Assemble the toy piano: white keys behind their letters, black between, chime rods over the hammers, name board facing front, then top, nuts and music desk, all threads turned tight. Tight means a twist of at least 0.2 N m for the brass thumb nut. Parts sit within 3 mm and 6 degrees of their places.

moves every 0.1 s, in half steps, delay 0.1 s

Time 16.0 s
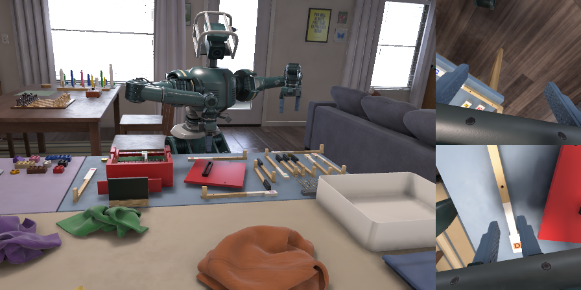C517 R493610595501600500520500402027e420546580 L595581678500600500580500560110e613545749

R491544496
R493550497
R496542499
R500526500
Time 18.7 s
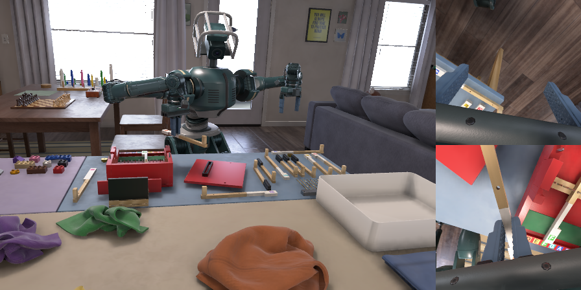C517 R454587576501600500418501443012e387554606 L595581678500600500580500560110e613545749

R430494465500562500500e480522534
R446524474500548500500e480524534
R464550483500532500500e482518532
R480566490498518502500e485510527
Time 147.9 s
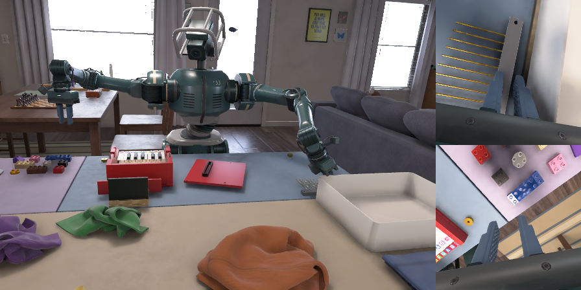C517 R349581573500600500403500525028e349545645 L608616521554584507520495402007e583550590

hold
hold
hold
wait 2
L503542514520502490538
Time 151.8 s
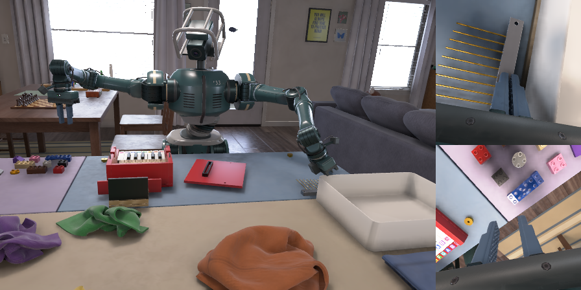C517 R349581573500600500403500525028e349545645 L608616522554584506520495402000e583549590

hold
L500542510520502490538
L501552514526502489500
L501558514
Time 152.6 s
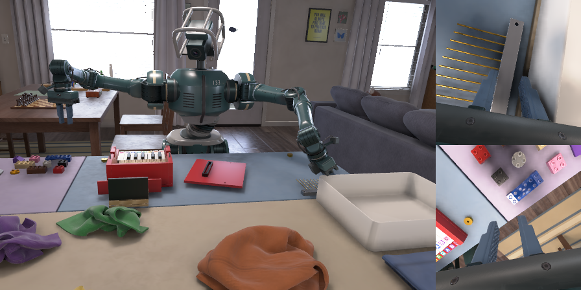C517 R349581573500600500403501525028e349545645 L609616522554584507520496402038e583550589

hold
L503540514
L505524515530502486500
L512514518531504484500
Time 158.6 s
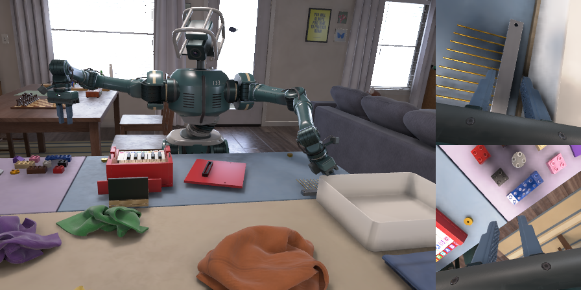C517 R349581573501600500403501525028e349545645 L609616522555583507519496402038e583550590

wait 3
L509536517
L512520518526500489500
L514512518530502486500
L518510517528504484500
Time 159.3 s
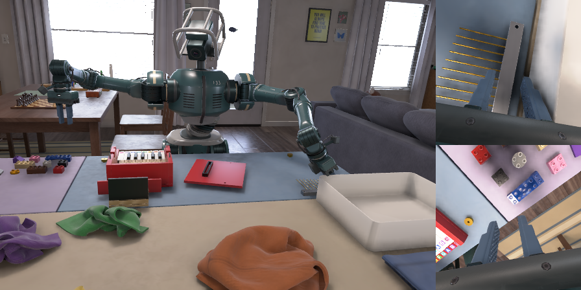C517 R349581572500600500403500525028e349546645 L609614523557581512519502402038e581550588

L515516513522502488500
hold
L511524512
hold
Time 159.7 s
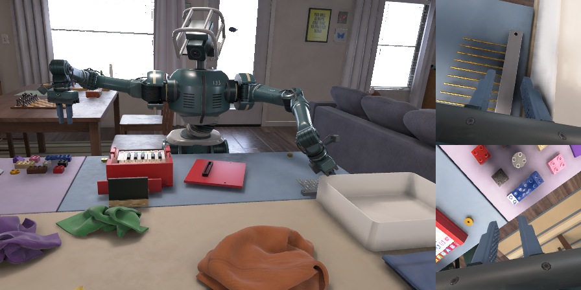C517 R349581572500600500403500525028e349545645 L610613523560579515517506402038e579550587

hold
L508508511506498499500
L506494509502496500500
L492482502498496500500
L468472494496496501500
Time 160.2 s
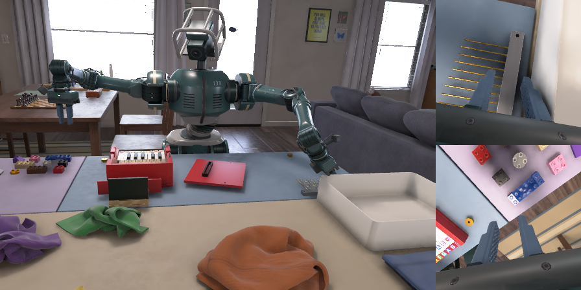C517 R350581572500600500403500525028e349546645 L611613524559579516519506402038e581548588

L439484491
L418498489500500500500
L406506486
L411510485
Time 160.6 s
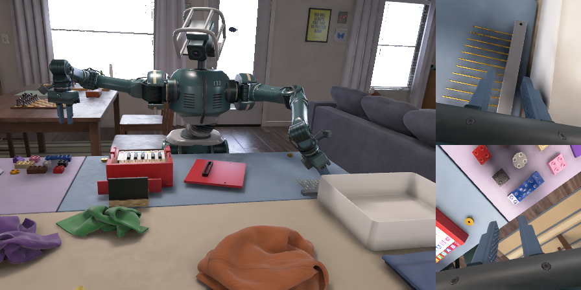C517 R349581572500600500403500525028e349545645 L597610522558580515519504402038e576547585

L432526485
L459536486
L480528490
hold
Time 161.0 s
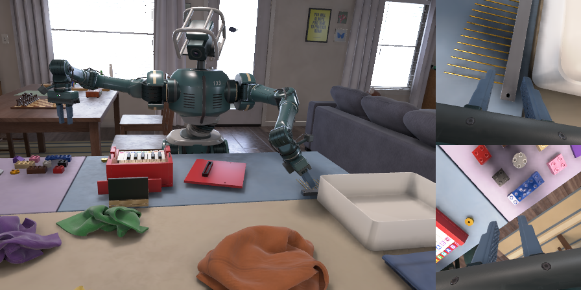C517 R349581572500600500403500525028e349545645 L584615519558580515519504402038e569551581

hold
hold
L497504496496500503500
L495510493493500503500
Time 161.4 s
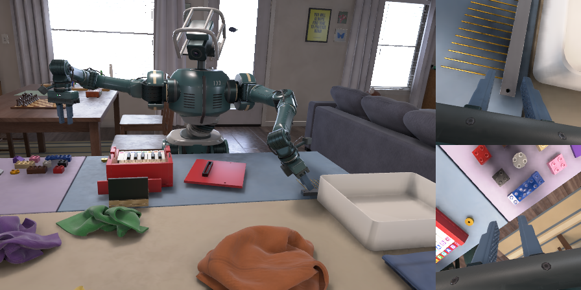C517 R349581572500600500403500525028e349545645 L584616518558580514519503402038e569551581

L495514493493500503500
L497518496
L498520498
L500520500
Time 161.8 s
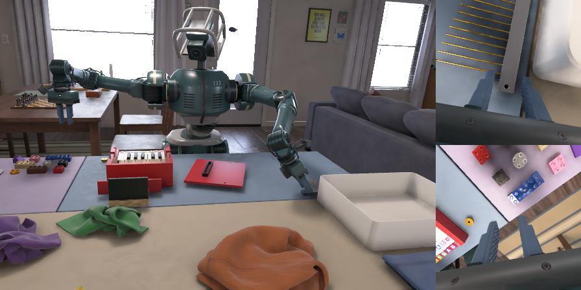C517 R349581572500600500403500525028e349545645 L583619518556582512519501402038e569552582

L500514500498502500500
hold
L500500500500500500500
hold
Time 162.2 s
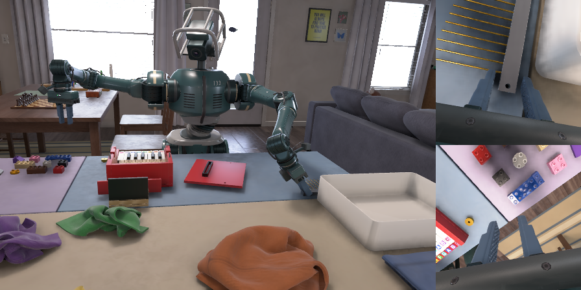C517 R349581572500600500403500525028e349545645 L583621518556582511519500402038e569553582

L500500500500500500462
hold
hold
hold
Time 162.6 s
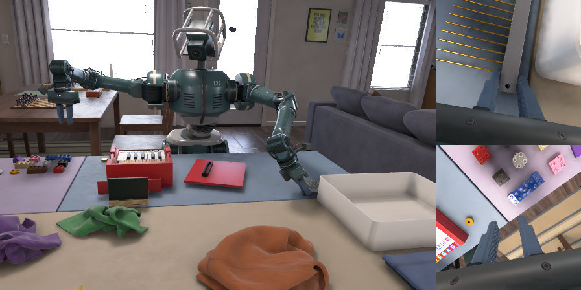C517 R349581572500600500403500525028e349545645 L583621518556582511519500402024e569553582

hold
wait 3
L496500513
L495500525e523482512
L494500534
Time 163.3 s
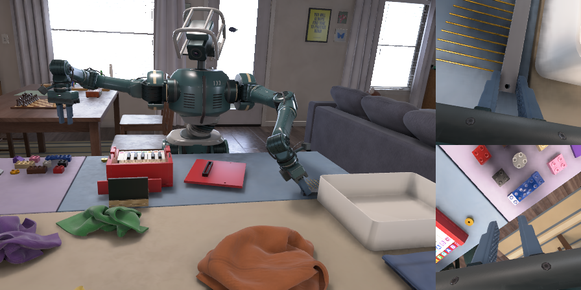C517 R349581572500600500403500525028e349546645 L583621519556582510518500402024e572551583

L493500536
L493498536
L493498536
L494498534
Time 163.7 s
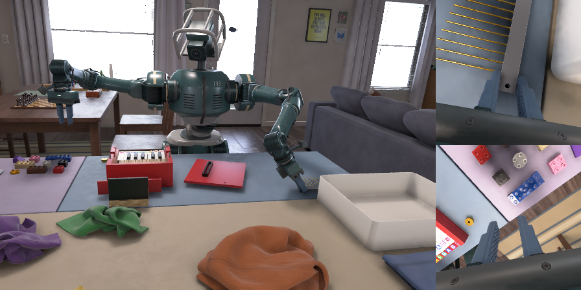C517 R349581572500600500403500525028e349546645 L581621526556582510517500402024e578548586

L494498530
L496498519
hold
hold
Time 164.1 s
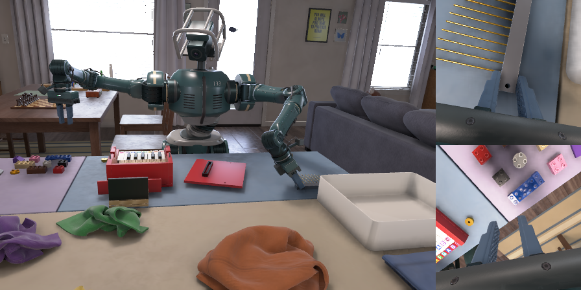C517 R349581572500600500403500525028e349546645 L580621531556582510518500402024e580547588

hold
hold
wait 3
L498496500500498500514
hold
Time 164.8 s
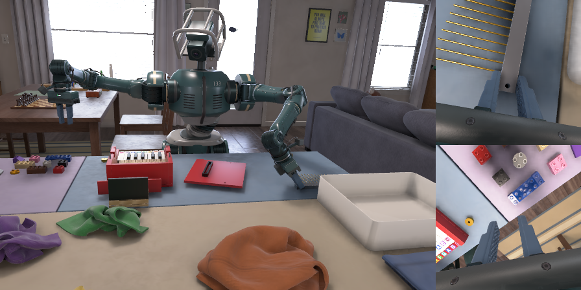C517 R349581572500600500403500525028e349546645 L580621531556582511519500402026e580547588

hold
L500502502
hold
hold
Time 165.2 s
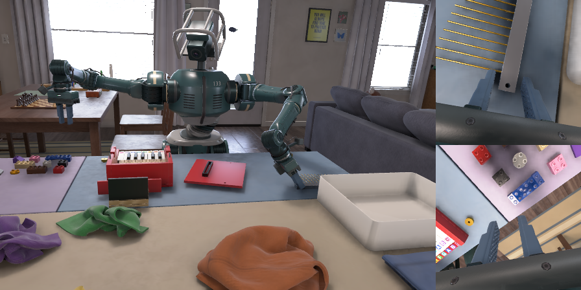C517 R349581572500600500403500525028e349546645 L580620531556582511519500402038e580547588

hold
hold
hold
L502502500
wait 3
L500476500
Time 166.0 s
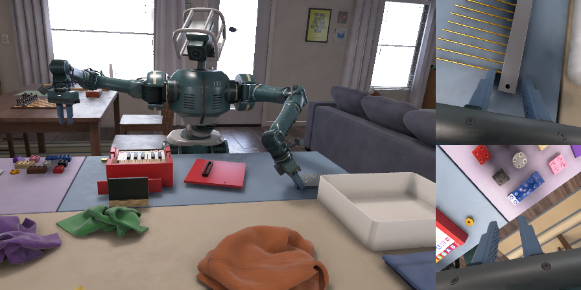C517 R349581572500600500403500525028e349546645 L581621531556582511519500402038e580547588

L502452502
L511442502
L525452505
L553470510
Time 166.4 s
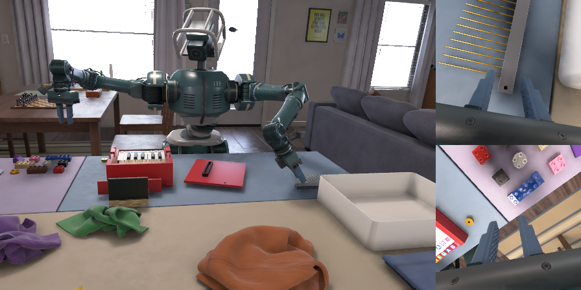C517 R349581572500600500403500525028e349546645 L582612532556582511519500402038e583542591

L578490515500502500500
L591500517
L591500517
L578500515e528494527
